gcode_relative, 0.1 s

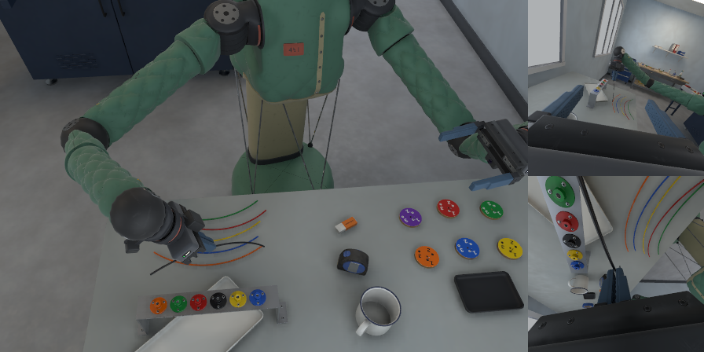R 782 -439 196, -7 48 -87, -98 -21 -3, 3. L 821 65 355, -3 -100 -7, -100 3 8, 110. Camera 1207 -436 942, -60 17 -78, 27 96 0

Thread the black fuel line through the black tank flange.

T1 G91 G1 X8.2 Y0.3 Z18.0 A-3.2 B-1.2 C2.0 S5.9
T2 G91 G1 X0.0 Y0.3 Z0.0
